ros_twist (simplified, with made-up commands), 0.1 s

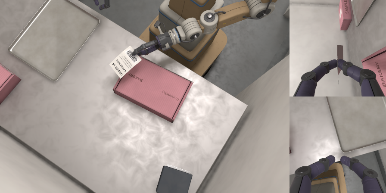R 411 -226 182, 35 -5 -93, -21 -98 -2, 10, tips 0 -13 146, 0 13 146. L 485 34 205, 87 -48 -14, -14 3 -99, 0, tips 0 6 145, 0 -6 146. Base. Camera 788 338 1360, -16 -14 -98, -63 77 -1

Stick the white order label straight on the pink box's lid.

right_twist: {linear: {x: 0.000, y: 0.000, z: 0.000}, angular: {x: 0.00, y: 0.00, z: 0.00}}
right_gripper: {position: 0.010}
right_thumb: {thumb_x: 0.000, thumb_y: 0.000, thumb_z: 0.000}
right_index: {index_x: 0.000, index_y: 0.000, index_z: 0.000}
left_twist: {linear: {x: -0.186, y: -0.337, z: 0.032}, angular: {x: -0.02, y: 0.00, z: -0.80}}
left_gripper: {position: 0.000}
left_thumb: {thumb_x: 0.000, thumb_y: 0.000, thumb_z: 0.000}
left_index: {index_x: 0.000, index_y: 0.000, index_z: 0.000}
cmd_vel: {linear: {x: 0.000, y: 0.000}, angular: {z: 0.00}}
